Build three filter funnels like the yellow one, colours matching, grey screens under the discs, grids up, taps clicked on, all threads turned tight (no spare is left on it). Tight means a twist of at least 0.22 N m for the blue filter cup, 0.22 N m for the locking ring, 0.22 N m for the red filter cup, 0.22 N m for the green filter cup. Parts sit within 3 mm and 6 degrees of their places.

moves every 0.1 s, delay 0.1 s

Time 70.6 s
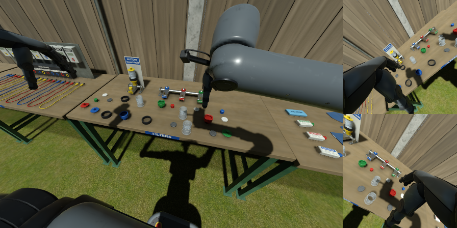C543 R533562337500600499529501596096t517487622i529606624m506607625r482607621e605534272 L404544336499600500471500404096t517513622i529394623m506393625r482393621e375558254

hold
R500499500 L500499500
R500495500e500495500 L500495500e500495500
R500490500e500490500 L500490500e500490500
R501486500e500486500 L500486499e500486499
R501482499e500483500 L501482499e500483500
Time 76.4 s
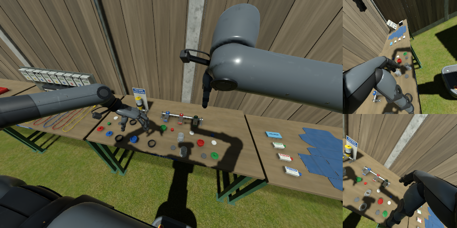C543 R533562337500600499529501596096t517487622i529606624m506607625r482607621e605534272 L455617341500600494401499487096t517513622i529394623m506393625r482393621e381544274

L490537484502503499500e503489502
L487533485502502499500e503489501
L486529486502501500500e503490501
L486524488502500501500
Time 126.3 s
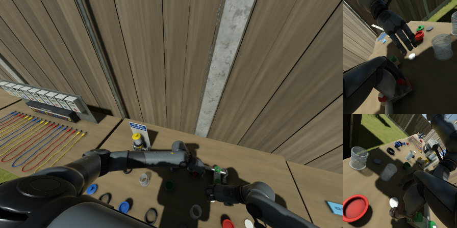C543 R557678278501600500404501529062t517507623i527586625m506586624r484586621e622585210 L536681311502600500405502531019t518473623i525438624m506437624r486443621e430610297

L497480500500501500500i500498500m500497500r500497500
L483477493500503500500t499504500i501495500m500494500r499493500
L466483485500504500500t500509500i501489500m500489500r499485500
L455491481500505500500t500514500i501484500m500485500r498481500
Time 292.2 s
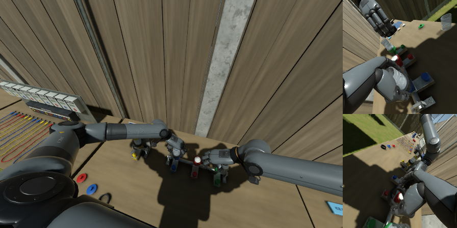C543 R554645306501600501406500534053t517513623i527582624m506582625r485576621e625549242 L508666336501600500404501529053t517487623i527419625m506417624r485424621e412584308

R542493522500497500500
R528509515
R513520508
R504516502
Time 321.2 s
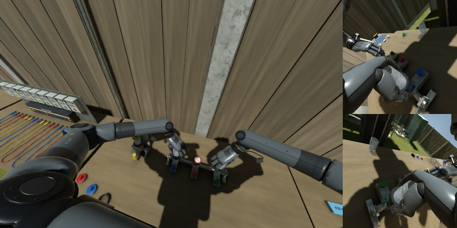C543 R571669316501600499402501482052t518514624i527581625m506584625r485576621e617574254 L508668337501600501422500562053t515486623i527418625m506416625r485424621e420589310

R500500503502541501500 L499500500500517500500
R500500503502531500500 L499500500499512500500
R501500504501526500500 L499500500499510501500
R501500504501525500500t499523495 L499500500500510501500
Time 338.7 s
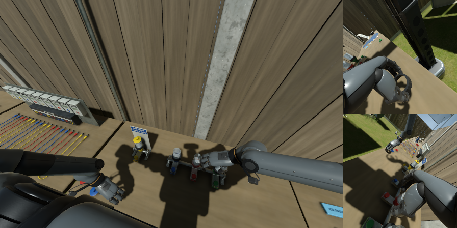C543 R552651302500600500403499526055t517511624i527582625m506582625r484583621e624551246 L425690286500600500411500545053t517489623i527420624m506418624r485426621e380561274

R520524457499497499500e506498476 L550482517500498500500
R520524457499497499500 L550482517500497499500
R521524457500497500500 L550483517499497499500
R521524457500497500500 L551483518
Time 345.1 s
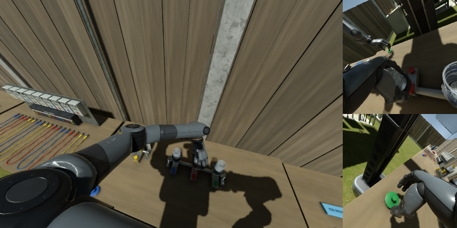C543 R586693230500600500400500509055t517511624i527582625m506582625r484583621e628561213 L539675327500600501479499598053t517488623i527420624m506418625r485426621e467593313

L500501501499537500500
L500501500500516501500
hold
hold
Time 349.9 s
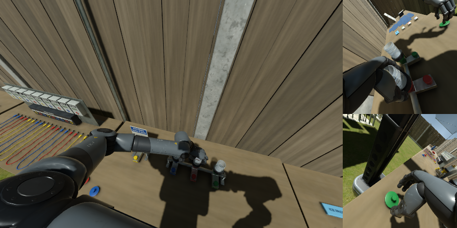C543 R586693230500600500400500509055t517511624i527582625m506582625r484583621e628561212 L539677326499600501402499519054t516486623i527417625m506416625r485423621e436595311

L499497499499544500500
L499497499499550500500
L498497499499553500500
L498497499500555499500
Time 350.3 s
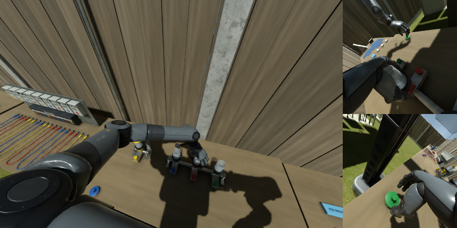C543 R586693230500600500400500509055t517511624i527582625m506582625r484583621e627561212 L539677327499600500434499575053t516486623i527417625m506416625r485423621e452592315

L498498499500555499500
L498498499500555500500t504486499
L498498499500547501500
L497498499500526501500
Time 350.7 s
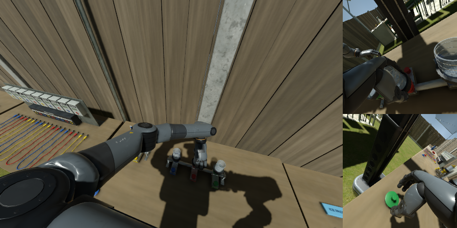C543 R586693230500600500400500509055t517511624i527582625m506582625r484583621e627561212 L539676327500600500509500600054t515487623i527418625m506417625r485423621e478590310

L497498500t503483498i499509499m500504499
hold
hold
L498499499500500500500
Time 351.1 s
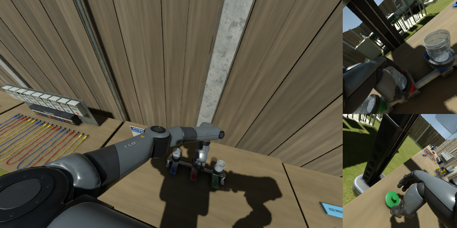C543 R586693230500600500400500509055t517511624i527582625m506582625r484583621e627561212 L539676327500600499532501595054t517488624i527419625m506418625r485423621e486589305

hold
hold
L498499500
Lt502488499i499506500m500502500
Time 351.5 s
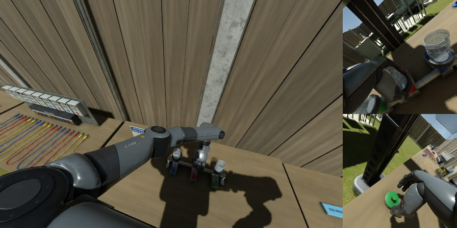C543 R586693230500600500400500509055t517511624i527582625m506582625r484583621e627561212 L539676327500600499532501595054t517488624i527419625m506418625r485423621e486589305

L497499500501501500500t501497500i500502500m500501500
L497499500501502500500t500501500i500499500m500499500r500499500
L497499500501502500500t500501500i500499500m500499500r500498500
L498499500501497500500t500501500i500498500m500498500r500497500
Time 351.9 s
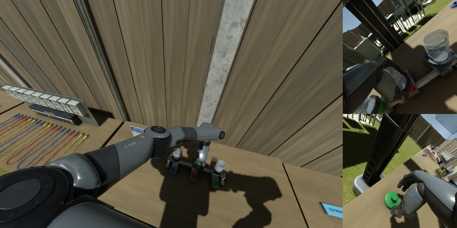C543 R586693230500600500400500509055t517511624i527582625m506582625r484583621e627561213 L539676327500600499534501594056t516490624i527418625m506417625r485423621e486589306

L498500500500478501500t500502500i500497500m500497500r500497500
L499500500500458501500t500505500i501495500m500495500r499493500
L499500501500449500500t501504500r499491500e440509520
L498499500500448500500t501502500
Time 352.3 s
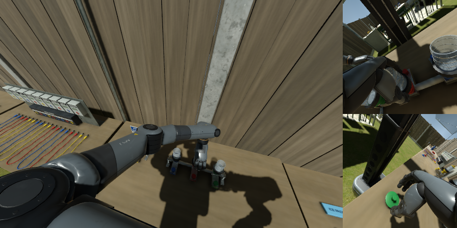C543 R586693230500600500400500509055t517511624i527582625m506582625r484583621e627561213 L539676327499600500505500600062t516493624i527415625m506414625r484419621e476591310

L498499499499447500500
L500500499500448500500e441507502
L501500499500449500500
L501500498500450499500
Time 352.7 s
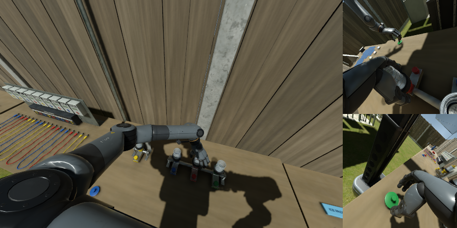C543 R586693230500600500400500509055t517511624i527582625m506582625r484583621e628561213 L539676327498600500434498575067t517495624i527413625m506412625r484412621e452594314

L500500498500452499500e459516483
L500500498500454499500
L501500498500454499500e476535464
L502500498500454499500
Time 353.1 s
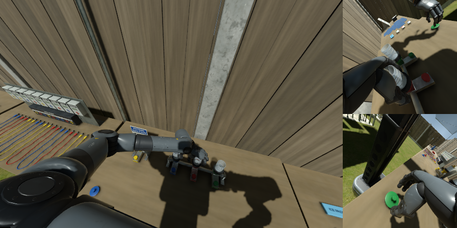C543 R586693230500600500400500509055t517511624i527582625m506582625r484583621e628561213 L539676327498600500401498514067t517495624i527413625m506412625r484412621e435600308

L502501498501452500500
L502501499501450500500
L501501499501449500500
L501501500501448501500
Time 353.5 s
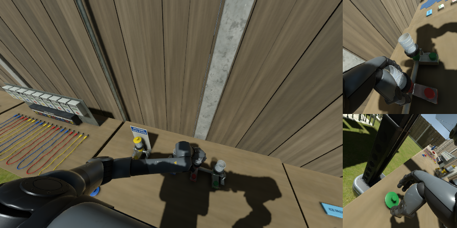C543 R586693230500600500400500509055t517511624i527582625m506582625r484583621e628561213 L540676327499600499415499447067t517495624i527413625m506412625r484412621e434618288

L501501500501448502500e537519467
L501501501502448501500e539509483
L501500501502459501500
L501499500501479501500
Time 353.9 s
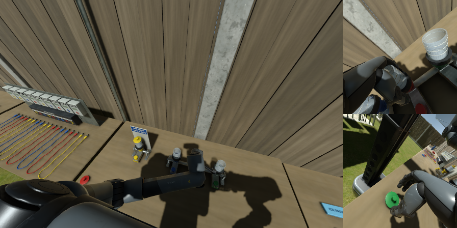C543 R586693230500600500400500509055t517511624i527582625m506582625r484583621e628561213 L540676327500600499476499403067t517495624i527413625m506412625r484412621e448626274

hold
L499500500
hold
Lt500494500i500504500m500506500r501506500
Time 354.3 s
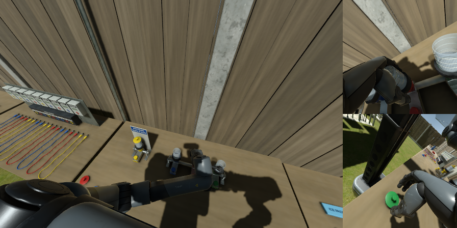C543 R586693230500600500400500509055t517511624i527582625m506582625r484583621e628561213 L540676327499600499494499400067t517495624i527413625m506412625r484412621e453627272

L500500500500502500500t500489500i499510500m500511500r501511500
L500500500500503500500t500497500i500501500m500501500r500505500
L500500500500503500500t500494500i500502500m500500499r500503500
L500499499500503499500t500488499i500505499m500501499
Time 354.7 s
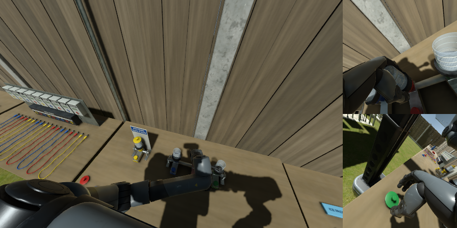C543 R586693230500600500400500509055t517511624i527582625m506582625r484583621e628561213 L540676327499600500492499400056t517489624i527417625m506418625r484420621e452627272

L500499500500503499500t500486498i499508499m500504499
L500500500500513500500t501485498i499510499m500506499
L500499500500531500500t501485498i499511499m500507499r500503500e471493518
L499499499500545499500r500504500
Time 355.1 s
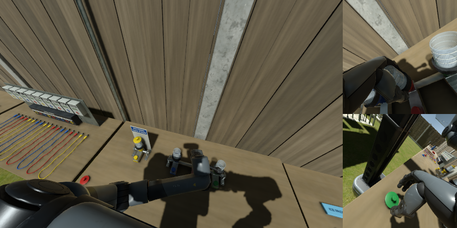C543 R586693230500600500400500509055t517511624i527582625m506582625r484583621e628561213 L540676327499600500482499402054t517487623i527417625m506417624r484420621e450626273

L499498499500550498500
L499498499499550499500e468473542
L499498499499550499500
L499497499499548499500
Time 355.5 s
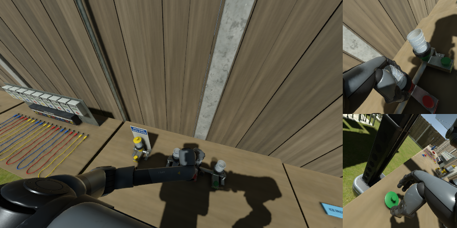C543 R586693230500600500400500509055t517511624i527582625m506582625r484583621e628561212 L540676327499600500423499436053t517486623i527417625m506417624r485424621e435619286

L499496499499545498500
L499496499499543498500
L499497500500542499500
L499497500500542500500e527467529
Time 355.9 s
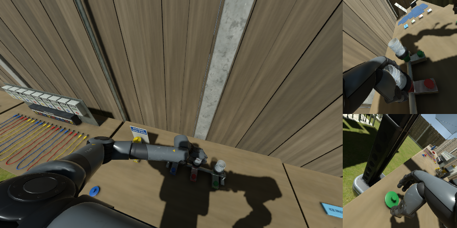C543 R586693230500600500400500509055t517511624i527582625m506582625r484583621e628560212 L539677326499600500400499500053t516486623i527417625m506416624r485424621e433600307

L499496500500543500500
L499496499499546500500
L499497499499549500500
L498497499499550500500
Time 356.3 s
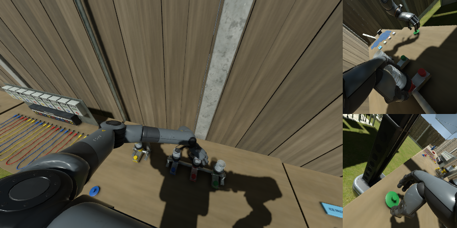C543 R586693230500600500400500509055t517511624i527582625m506582625r484583621e627560212 L539677327499600501420498560053t516486623i527417625m506416624r485424621e445592315

L498497499499550500500t503486498i499512499m500508499
L498497499499551500500
L498498499500551500500e561490485
L498498499500550500500
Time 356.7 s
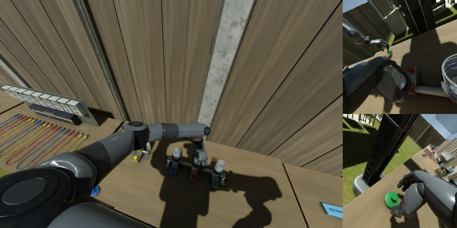C543 R586693230500600500400500509055t517511624i527582625m506582625r484583621e627560212 L539677327500600500482500598053t516487623i527418625m506417625r485424621e469591313

L497497500500536501500t504484498i499509499m500506499
hold
L497498500501503501500
hold
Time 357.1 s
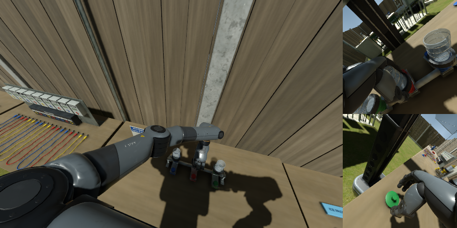C543 R585693230500600500400500509055t517511624i527582625m506582625r484583621e627561213 L539677327500600499531501595053t517488623i527419625m506418625r485424621e486589306

hold
L499499499500500500500
hold
hold
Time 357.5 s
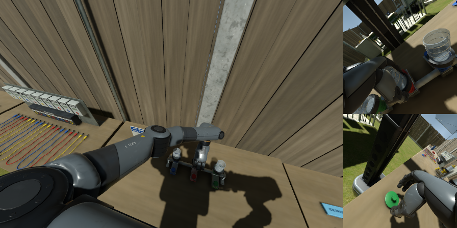C543 R586693230500600500400500509055t517511624i527582625m506582625r484583621e627561212 L539677327500600500532500595053t517488623i527419625m506418625r485424621e486589306

hold
hold
L499500499500500500500
hold
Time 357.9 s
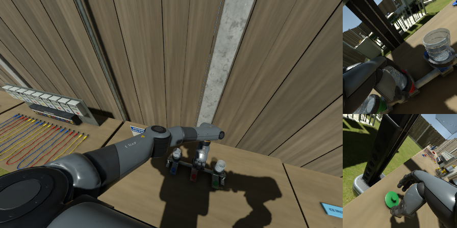C543 R586693230500600500400500509055t517511624i527582625m506582625r484583621e628561212 L540677327500600500532500595053t517488623i527419625m506418625r485424621e487589306

hold
hold
L498499500500501501500t501490500i500505500m500503500
L497498500t500498500i500501500m500501500
L497498500501502501500t500501500i500499500m500499500r500499500
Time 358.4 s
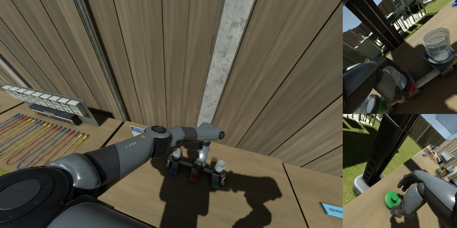C543 R586693230500600500400500509055t517511624i527582625m506582625r484583621e628561212 L540677327501600499533500594054t517488623i527419625m506418625r485424621e487589305

L497499500500499501500t500501500i500499500m500498500r500498500
L498499500500480501500t501501500i500498500m500498500r500497500
L499500500500460501500t501502500i500497500m500497500r500497500
L498500500500450500500t501505500i500495500m500495500r499491500e440507524
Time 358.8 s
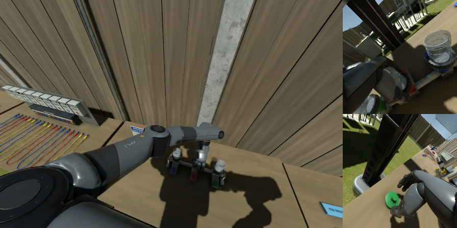C543 R586693230500600500400500509055t517511624i527582625m506582625r484583621e627561213 L539676327499600500524500597058t517491623i527417625m506416625r485422621e483589308

L498499500500447500500t500504500r499491500
L499499499500447500500t499502500
L501499498500448500500
L501499498500450500500r500499500e448501501
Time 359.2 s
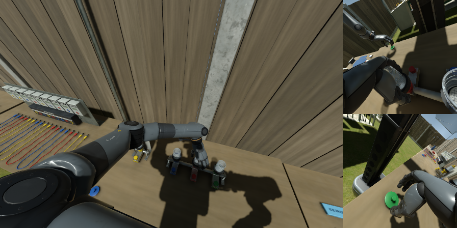C543 R586693230500600500400500509055t517511624i527582625m506582625r484583621e628561212 L539676327499600501451499587067t517495623i527413625m506412625r484413621e459592315

L501500499500452499500
L500500499500454499500e460511489
L501500498499456499500e466523479
L502499497500456499500
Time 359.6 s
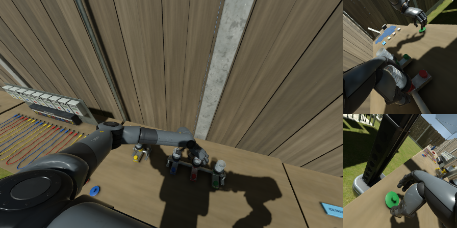C543 R586693230500600500400500509055t517511624i527582625m506582625r484583621e628560213 L539677327497600500406497535067t517495623i527413625m506412625r484412621e439594314

L502499497500456499500
L502500498501455499500
L502501499501452500500
L502501499501449500500
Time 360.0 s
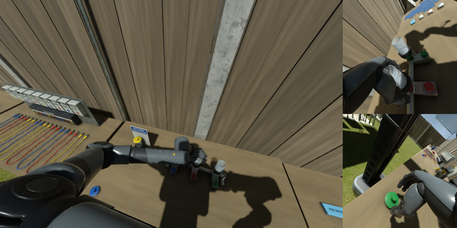C543 R586693230500600500400500509055t517511624i527582625m506582625r484583621e628560213 L540676327499600499405498470067t517495623i527412625m506412625r484412621e432609299

L502501500501448500500
L501501500502448501500
L501500501501448501500e540515470
L501500501501452501500
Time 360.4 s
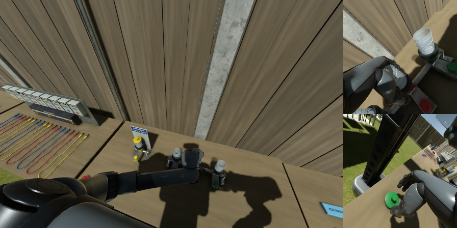C543 R586693230500600500400500509055t517511624i527582625m506582625r484583621e628560213 L540676327499600499451499413067t517495623i527412625m506412625r484412621e442624278

L502499501502471501500
hold
L499499500501498500500
hold
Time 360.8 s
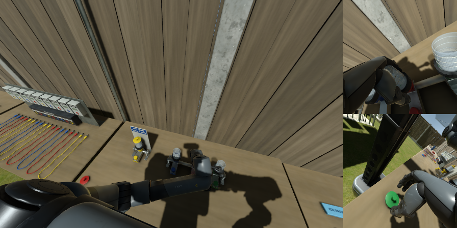C543 R585693230500600500400500509055t517511624i527582625m506582625r484583621e627561213 L540677327499600500493500400067t517495623i527412625m506412625r484412621e452626272

hold
L501500500500502500500t500496500i500503500m500503500r500503500
Lt500490500i499509500m500509500r501509500e497499505
L500500500500503500500t500498500i500501500m500501499r500505500
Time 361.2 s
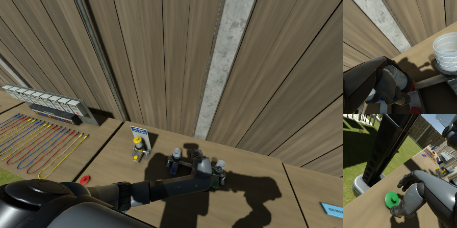C543 R586693230500600500400500509055t517511624i527582625m506582625r484583621e628561213 L540676327499600500493500400065t517494623i527413625m506412625r484413621e453627272

L500500500500503500500t500494500i500503500m500501499r500504500
L500500499500503500500t500489499i500505499m500501499
L499499499500506500500t501483499i499509500m500505500r500503500
L499499500499524499500t501486499r500502500
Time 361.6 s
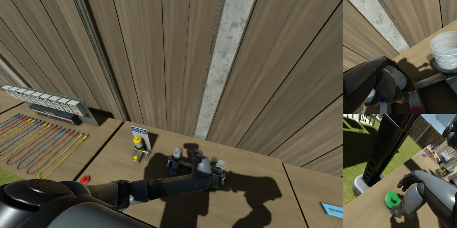C543 R586693230500600500400500509055t517511624i527582625m506582625r484583621e628561213 L541676327499600500489500401056t517488624i527417625m506416624r484419621e451626273

L500499500499543499500t501485498i499512499m500506499r500503500
L499499500500553499500e459481535
L499499499500555499500m500506499r500502500
L499498499499554499500
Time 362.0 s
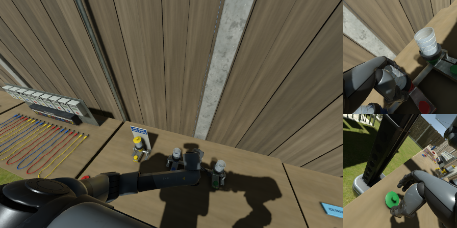C543 R586693230500600500400500509055t517511624i527582625m506582625r484583621e628561213 L540677327499600500440499420053t516487624i527417625m506416624r485422621e439622282

L499497499499553499500
L499497499499548498500
L499497500499543499500
L499497500499540499500
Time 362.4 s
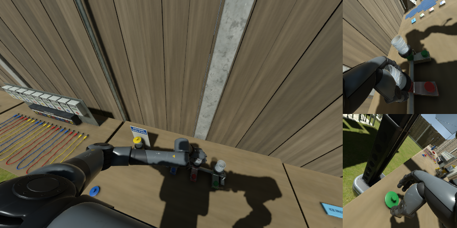C543 R586693230500600500400500509055t517511624i527582625m506582625r484583621e628560212 L540677326499600501401499485053t516486623i527417625m506416624r485423621e432605303

L499497500499539500500
L499496500500540500500
L499497500500544500500
L499497500499550500500
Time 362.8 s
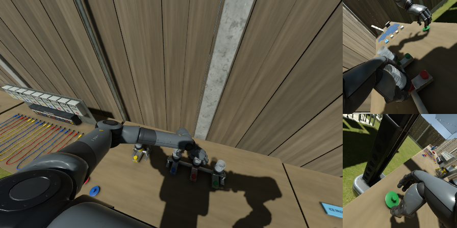C543 R586693230500600500400500509055t517511624i527582625m506582625r484583621e627560212 L539677327499600501410499543053t516486623i527417625m506416624r485423621e441591315

L499497499499554499500
L499497499499555499500
L498497499500555500500
L499498499500555500500
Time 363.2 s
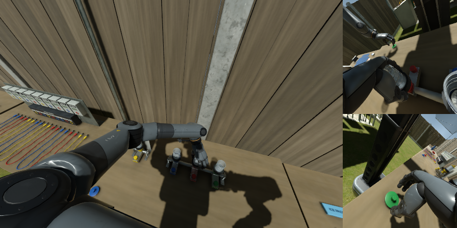C543 R586693230500600500400500509055t517511624i527582625m506582625r484583621e628560212 L539677327500600500465500594053t516486623i527417625m506416625r485423621e463591314

L498497499500541500500t504485498m500507499
L498497499500519501500
L497498499500505501500
hold
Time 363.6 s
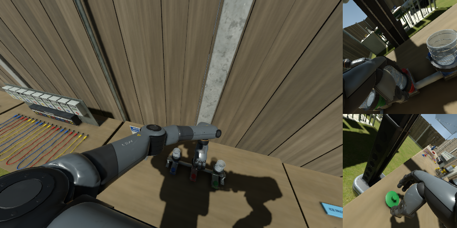C543 R585693230500600500400500509055t517511624i527582625m506582625r484583621e627560213 L539677327500600499521501598053t517488623i527419625m506418625r485423621e483589307

L498499499500500500500
Li499508499m500504499
hold
hold
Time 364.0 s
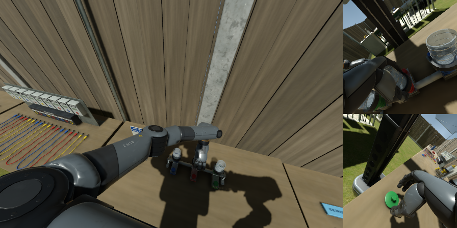C543 R586693230500600500400500509055t517511624i527582625m506582625r484583621e628560212 L539677327500600499522501597053t517488623i527419625m506418625r485423621e484589307

hold
L499499499500500500500
hold
hold
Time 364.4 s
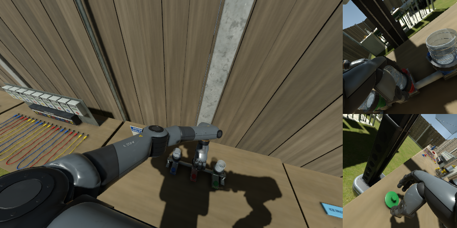C543 R586693230500600500400500509055t517511624i527582625m506582625r484583621e628561212 L540677327500600499523501597053t517488623i527419625m506418624r485423621e485589306

hold
L498499500500500500500t501489500i500505500m500503500
L497498500501501501500t500497500i500501500m500501500
L497498500501502501500t500501500i500499500m500499500r500499500
L497499500500499500500t500501500i500499500m500498500r500498500
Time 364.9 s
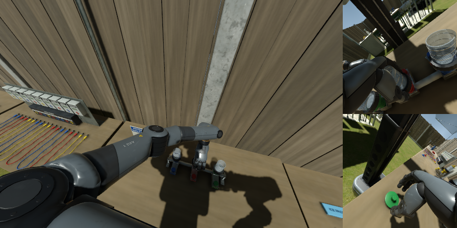C543 R586693230500600500400500509055t517511624i527582625m506582625r484583621e627561212 L539677327499600500524501597055t517490624i527418625m506418625r485423621e485589307

L498499500500479500500t501501500i500498500m500498500r500497500
L498500500501458501500t501502500i500497500m500497500r500497500
L498500500500447501500t501505500i500495500m500495500r499492500e435508520
L498499500500445500500t500504500m500497500r499491500
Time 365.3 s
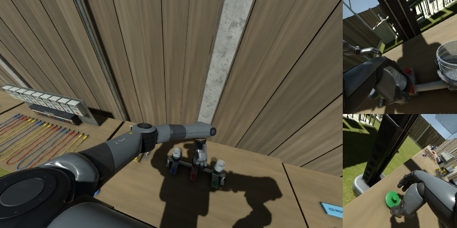C543 R586693230500600500400500509055t517511624i527582625m506582625r484583621e627561213 L539677327499600501486499599060t517492624i527416625m506415625r484420621e474591311

L499499499500445499500m500498500
L500500499500445499500t499500500r500497500
L500500498500448500500
L500500498500453500500e459510488
